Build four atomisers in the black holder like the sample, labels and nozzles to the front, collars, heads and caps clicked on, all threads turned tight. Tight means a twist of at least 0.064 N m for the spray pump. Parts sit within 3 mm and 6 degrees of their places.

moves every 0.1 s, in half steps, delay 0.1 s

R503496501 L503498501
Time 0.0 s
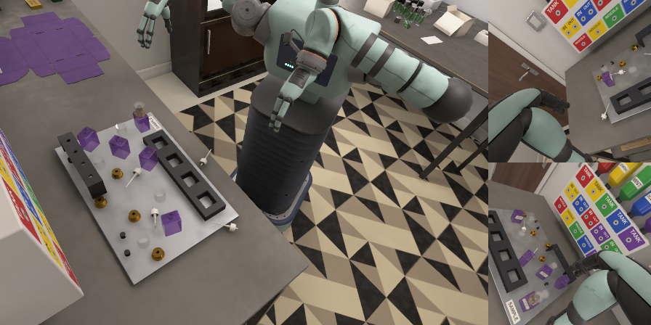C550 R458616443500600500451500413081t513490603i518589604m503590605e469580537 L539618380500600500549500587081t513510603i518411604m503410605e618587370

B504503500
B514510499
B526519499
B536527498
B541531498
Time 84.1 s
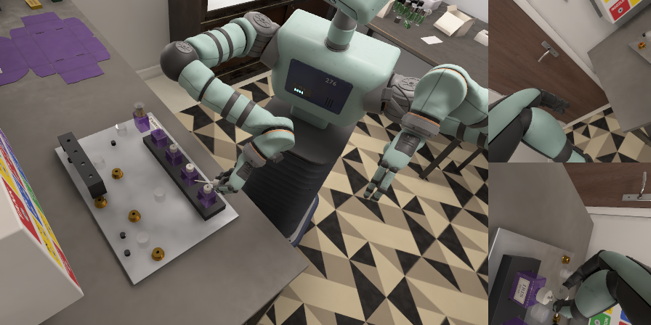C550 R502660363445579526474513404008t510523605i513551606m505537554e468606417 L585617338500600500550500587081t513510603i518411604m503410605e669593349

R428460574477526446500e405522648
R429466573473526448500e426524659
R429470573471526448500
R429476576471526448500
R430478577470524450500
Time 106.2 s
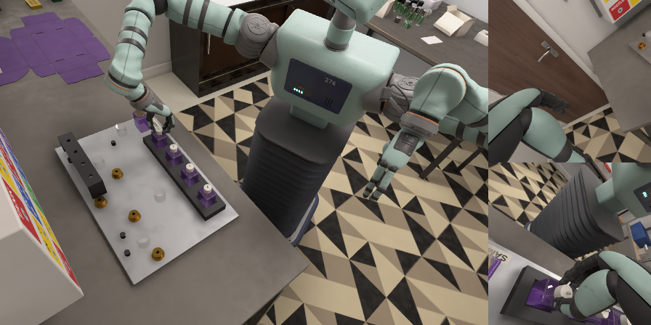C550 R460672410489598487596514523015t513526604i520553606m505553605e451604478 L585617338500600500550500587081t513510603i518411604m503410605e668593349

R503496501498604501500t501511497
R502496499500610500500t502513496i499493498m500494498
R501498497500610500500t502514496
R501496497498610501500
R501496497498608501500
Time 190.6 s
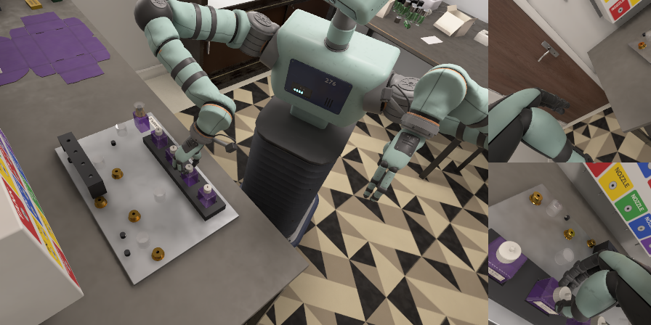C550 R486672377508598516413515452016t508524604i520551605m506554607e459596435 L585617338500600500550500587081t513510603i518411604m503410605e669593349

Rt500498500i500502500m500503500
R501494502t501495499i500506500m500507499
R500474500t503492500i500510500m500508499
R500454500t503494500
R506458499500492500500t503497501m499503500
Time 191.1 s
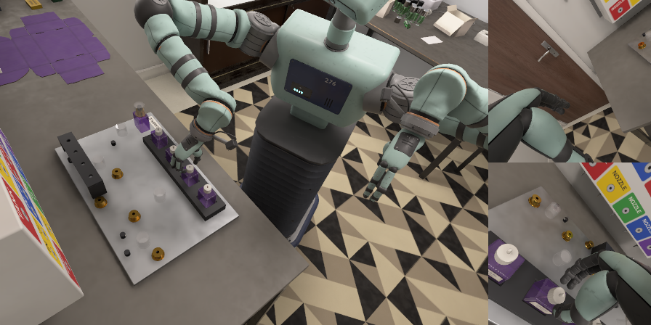C550 R486667377508598516414515451032t511517604i521560605m506562606e459593436 L585617338500600500550500587081t513510603i518411604m503410605e669593349

R512472493500480500500i500502501m499500500
R513484487500460500500t501500500
R514490485500444500500
R513494487500436500500
R513494490500434500500
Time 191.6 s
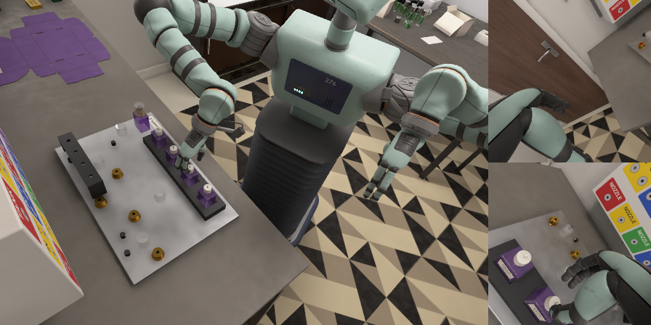C550 R489663373501598518440515421034t512516604i521562606m505563606e457596440 L585617338500600500550500587081t513510603i518411604m503410605e669593349

R512494493500432500500
R510496494500432500500
R510496494499432498500
R509496495499432498500
R509496495500430500500
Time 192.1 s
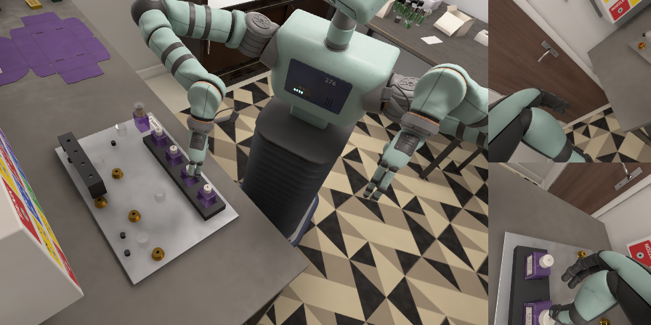C550 R492663371490598515499515401034t512516604i521562606m505563606e453601447 L585617338500600500550500587081t513510603i518411604m503410605e669593349

R509496495500430500500e495510510
R509496495500432500500
R507496496498432501500
R507498496498432501500
R509498495500432500500
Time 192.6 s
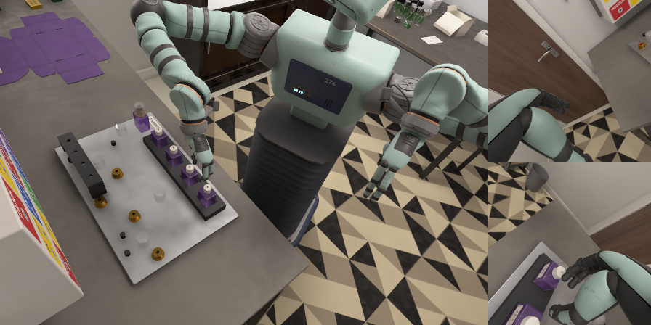C550 R494662369483598505559515421034t512516604i521562606m505563606e452605448 L585617338500600500550500587081t513510603i518411604m503410605e668593349

R509498495500430500500
R509498495500430500500
R509498495500432500500
R509498495500432500500
R509498495500430500500
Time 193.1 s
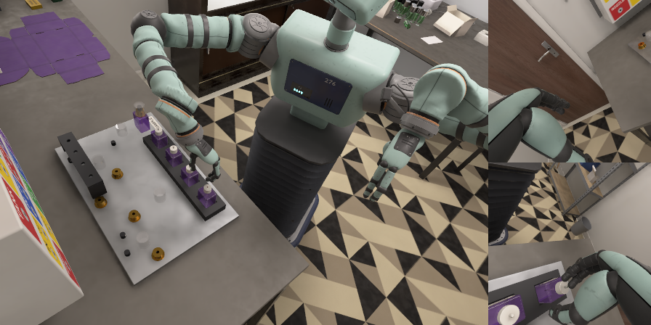C550 R496662366484599494595514473034t512516604i521562606m505563606e454611440 L585617338500600500550500587081t513510603i518411604m503410605e668593349

R509500492498432501500
R512502488498434501500
R513504487500436500500
R513504487500450500500
R513506490499466503500
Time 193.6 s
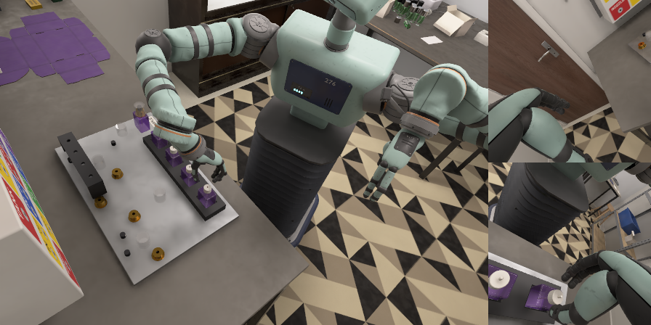C550 R499664362490599486594514531034t512516604i521562606m505563606e459616427 L585617338500600500550500587081t513510603i518411604m503410605e668593349

R509504495499482503500e514498477
hold
hold
hold
hold
hold
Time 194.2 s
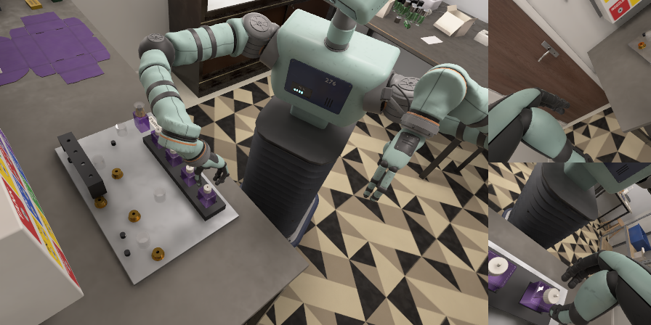C550 R500665361490598485591515538034t512516604i521562606m505563606e461616425 L585617338500600500550500587081t513510603i518411604m503410605e669593349

R499512503500486500500t501501500i499498500m500499500
R499528503499474498500t501506499i499495499m500496499
R501532502499472498500t500502500i500497500m500497500
R500528500500476500500t500504499i500497499m500497499
R501516502500486500500t501510498i500495499m500495498
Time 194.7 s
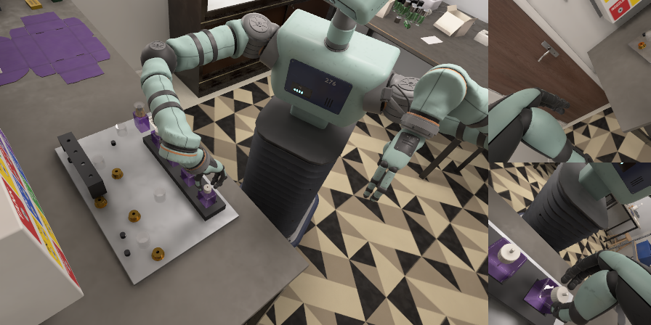C550 R500671361495598484582514555027t513519604i520559605m505559605e463620422 L585617338500600500550500587081t513510603i518411604m503410605e669593349

Rt500500501i500501500m500501500
Rt500497501m500502501
hold
Rt500502500i500498500m500498500
Rt500505500i500496500m500495500
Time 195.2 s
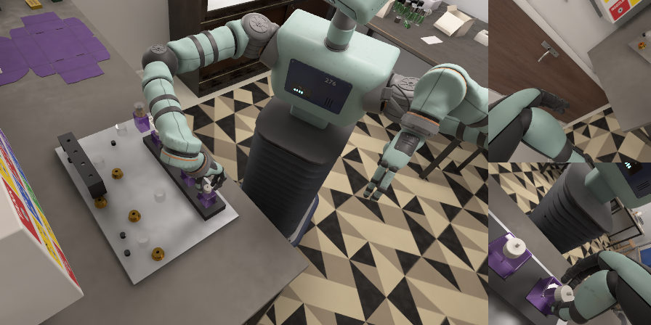C550 R500672361495598483581514557026t513520604i520559605m505559605e463621422 L585617338500600500550500587081t513510603i518411604m503410605e669593349

Ri500496500m500495500
Rt500504500i500496500m500495500
Rt500499500i500496500m500495500
Ri500495500m500495500
Ri500495500m500501500
